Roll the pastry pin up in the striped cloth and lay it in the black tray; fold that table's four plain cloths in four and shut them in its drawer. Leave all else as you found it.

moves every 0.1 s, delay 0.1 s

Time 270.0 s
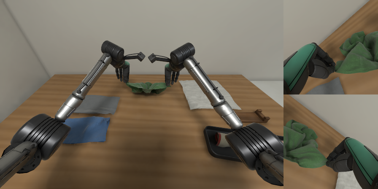C541 R535586377500600500508500600000t513540625i517552626m503550626r487547622l472549609e575576289 L481586384500600501492501400000t513460624i519448626m504455624r487453622l472451609e434571296 E500535

R505474502 L503475498501500500500e501488506
R505473500502500500500 L504473496502500500500
R504473498504500500500 L503473495503500500500
R503473496504500500500 L502474494504500500500
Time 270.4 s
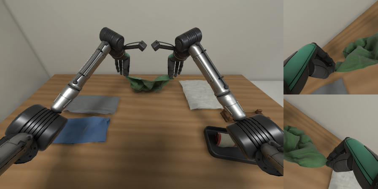C541 R537575377500600502508498600000t513540625i517552626m503550626r487547622l472549609e576572292 L483575383500600503492503400000t513460624i519448626m504455624r487453622l472451609e435567298 E500535

R503474495504500500500 L501473494504500500500
R503474495504500500500 L501473495504500499500
R503473495504500500500 L502473495504500499500
R503473495504500499500 L502473494503500500500
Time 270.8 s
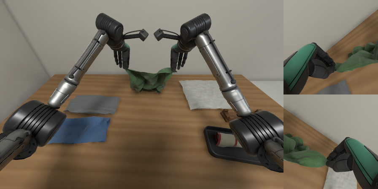C541 R539564376500600508508492599000t513540625i517552626m503550626r487547622l472549609e577569293 L483564381501600509492509401000t513460624i519448626m504455624r487453622l472451609e434564299 E500535

R503473494504500499500e505489503 L502473494503501500500
R503476495503500500500 L502475494503501500500
R502478495503500500500 L501477495504500500500
R501481496503500500500 L501480495
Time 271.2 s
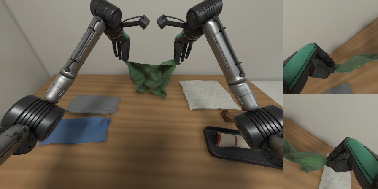C541 R540554374501599514508486599000t513540625i517552626m503550626r487547622l472549609e578565294 L484553379501599514492514401000t513460624i519448626m504455624r487453622l472451609e434561301 E500535

R501484497503500500500 L501484496502500500500
R501488498 L501488497502500500500
R501492498501500500500 L500491498
R501495499
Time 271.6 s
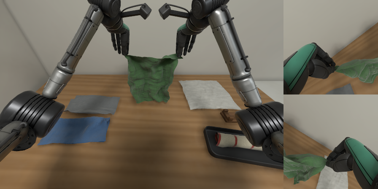C541 R540548373501599517508483598000t513540625i517552626m503550626r487547622l472549609e578563295 L485547377501599517492517402000t513460624i519448626m504455624r487453622l472451609e435559301 E500535

hold
L500500500
hold
hold
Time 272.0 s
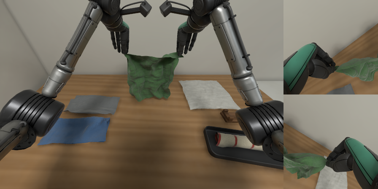C541 R541547373501599517508483598000t513540625i517552626m503550626r487547622l472549609e578563295 L485546377501599517492517402000t513460624i519448626m504455624r487453622l472451609e435558301 E500535

hold
hold
hold
hold
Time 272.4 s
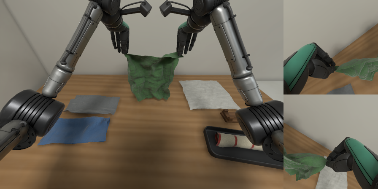C541 R541547373501598517508483598000t513540625i517552626m503550626r487547622l472549609e578563295 L485546377501599517492517402000t513460624i519448626m504455624r487453622l472451609e435558301 E500535

hold
hold
hold
hold
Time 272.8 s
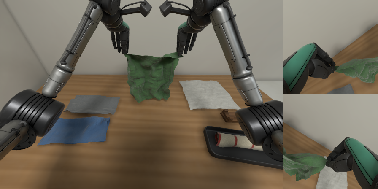C541 R541547373501599517508483598000t513540625i517552626m503550626r487547622l472549609e578563295 L485546377501599517492517402000t513460624i519448626m504455624r487453622l472451609e435558301 E500535

hold
hold
hold
hold
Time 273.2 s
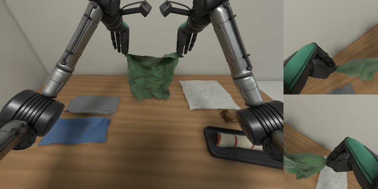C541 R541547373501599517508483598000t513540625i517552626m503550626r487547622l472549609e578563295 L485546377501599517492517402000t513460624i519448626m504455624r487453622l472451609e435558301 E500535

hold
hold
hold
hold
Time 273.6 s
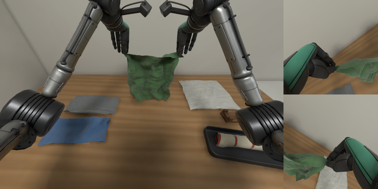C541 R541547373501599517508483598000t513540625i517552626m503550626r487547622l472549609e578563295 L485546377501599517492517402000t513460624i519448626m504455624r487453622l472451609e435558301 E500535

hold
hold
hold
hold
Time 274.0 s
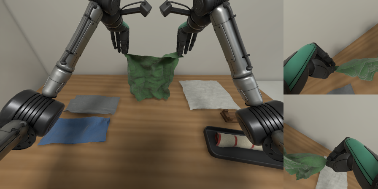C541 R541547373501599517508483598000t513540625i517552626m503550626r487547622l472549609e578563295 L485546377501599517492517402000t513460624i519448626m504455624r487453622l472451609e435558301 E500535

hold
hold
hold
hold
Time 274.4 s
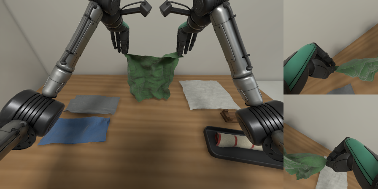C541 R541547373501599517508483598000t513540625i517552626m503550626r487547622l472549609e578563295 L485546377501599517492517402000t513460624i519448626m504455624r487453622l472451609e435558301 E500535

hold
hold
R500500501 L500500501
R501500503 L500500502
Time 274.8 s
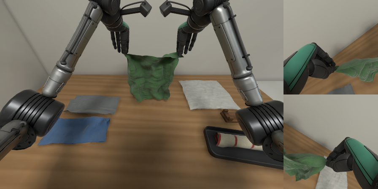C541 R541547373501599517508483598000t513540625i517552626m503550626r487547622l472549609e578563295 L485546377501599517492517402000t513460624i519448626m504455624r487453622l472451609e435558301 E500535

R501499504 L500499503
R502499506 L500499504
R503500508 L499499506
R503500509 L499500507501500500500
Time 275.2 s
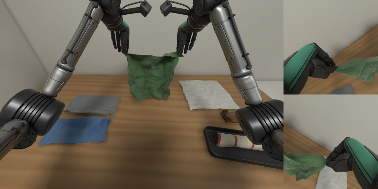C541 R541547375501599517508483598000t513540625i517552626m503550626r487547622l472549609e578562295 L485546379501599517492517402000t513460624i519448626m504455624r487453622l472451609e436558302 E500535

R503500510 L499499507e497495501
R503499510 L499500507e495493501
R503499508 L499499506e495492501
R502499506 L500500505e496494501
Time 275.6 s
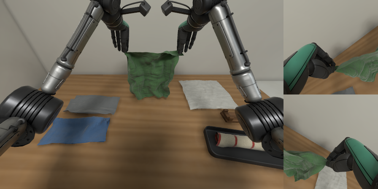C541 R543547379501599517508483598000t513540625i517552626m503550626r487547622l472549609e577560296 L484546382501598518492518402000t513460624i519448626m504455624r487453622l472451609e434555302 E500535

R502500505 L500499504
R502500504 L500500502
L500499501
hold
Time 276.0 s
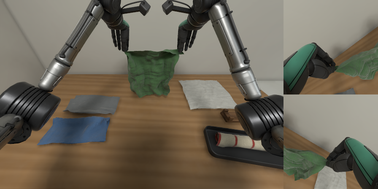C541 R543547381501599517508483598000t513540625i517552626m503550626r487547622l472549609e577560296 L484546383501598518492518402000t513460624i519448626m504455624r487453622l472451609e434554302 E500535

hold
hold
hold
hold
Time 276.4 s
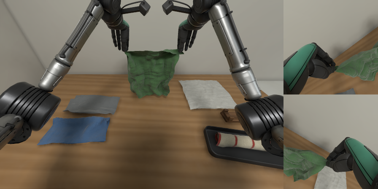C541 R544547381501598517508483598000t513540625i517552626m503550626r487547622l472549609e577560297 L484546384501598518492518402000t513460624i519448626m504455624r487453622l472451609e434554302 E500535

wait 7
R500500502 L500500502
R500501505499499500500 L500501505499499500500
R501502509499498500500 L500502509498498499500
R502503511499498500500 L500502511
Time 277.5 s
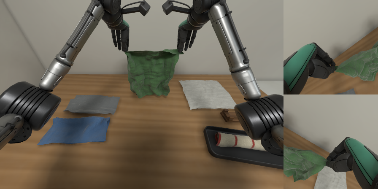C541 R544547383501599516507484598000t513540625i517552626m503550626r487547622l472549609e576559297 L484547385501599517493517402000t513460624i519448626m504455624r487453622l472451609e435553303 E500535

R502504512499498500500 L500504511498498500500
R501505510498497500500 L500506509498497500500
R500509502 L501509502
R500513493 L500513493
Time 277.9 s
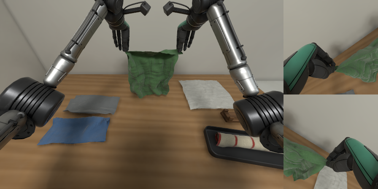C541 R544549387500599514504486599000t513540625i517552626m503550626r487547622l472549609e575558297 L484549389501599514496514401000t513460624i519448626m504455624r487453622l472451609e438552303 E500535

R500515486 L499515486
R500515484 L499516483
R500515483 L500516483
R499516483 L500516483
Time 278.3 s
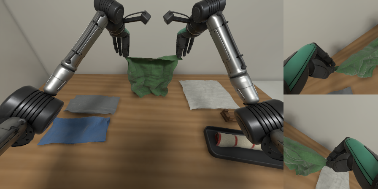C541 R544556382500599514503486599000t513540625i517552626m503550626r487547622l472549609e579566294 L484555384501599514497514401000t513460624i519448626m504455624r487453622l472451609e433559301 E500535

R500516483 L500516483499500500500
R500516483499500500500 L500516483498500500500
R499515483498500500500 L500515483
R499515483 L499515483498500500500
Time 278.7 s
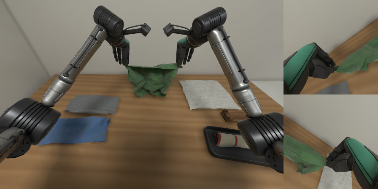C541 R544563374500599514504486599000t513540625i517552626m503550626r487547622l472549609e582572289 L484562377501599513497513401000t513460624i519448626m504455624r487453622l472451609e430566298 E500535

R499515483498500500500 L499515482
R500516483498500500500 L499515482498501500500
R500515483498500500500e509509489 L500515483
R500515482 L500515483498500500500
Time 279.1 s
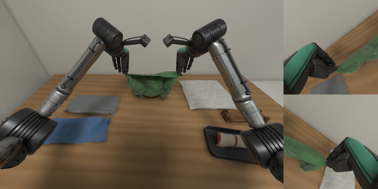C541 R544569367500599512504488599000t513540625i517552626m503550626r487547622l472549609e585577285 L483569369501599511496511401000t513460624i519448626m504455624r487453622l472451609e426571294 E500535

R499515482498500500500 L500515483
R499516483 L499515483498500500500
R499515483498500500500 L499515483498500500500e491508492
R500515483498500500500 L499516483498500500500
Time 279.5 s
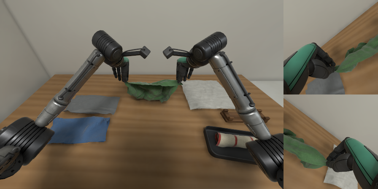C541 R543576360500600510504490599000t513540625i517552626m503550626r487547622l472549609e588582279 L483575362501600509496509400000t513460624i519448626m504455624r487453622l472451609e423576291 E500535

R500515483498499500500 L500515482498500500500
R500514483498499500500 L500515482497500501500
R500514483497500500500 L500515482
R499515482 L500514483497500500500
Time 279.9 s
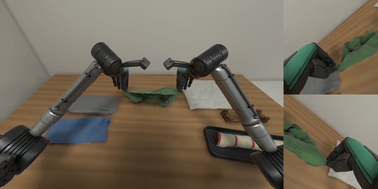C541 R543582353500600507503493600000t513540625i517552626m503550626r487547622l472549609e590586274 L483582355500600506496506400000t513460624i519448626m504455624r487453622l472451609e420580287 E500535

R499515482497500500500 L499515483497500500500
R499514482497500500500 L499514483497500500500
R500514483497500500500 L500514482497500500500
R500515483497500500500 L500514482496500500500
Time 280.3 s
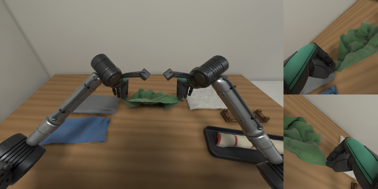C541 R543588345500600503503497600000t513540625i517552626m503550626r487547622l472549609e592589268 L483588347501600503496503400000t513460624i519448626m504455624r487453622l472451609e418584283 E500535

R500515482496500500500 L499515482496500500500
R499515482496500500500 L499514483497500500500
R499513484497500500500 L499514484497500500500
R500512486498500500500 L500512485
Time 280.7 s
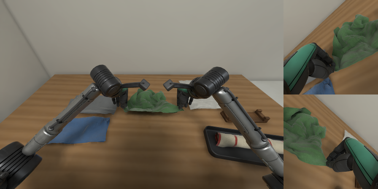C541 R542595338500600498504502600000t513540625i517552626m503550626r487547622l472549609e594591263 L482594340501600498496498400000t513460624i519448626m504455624r487453622l472451609e416587278 E500535

R500510487498500500500 L500510487498500500500
R500509489498500500500 L500509489498500500500
R500506492 L500507492
R500505495499500500500 L500505494499500500500
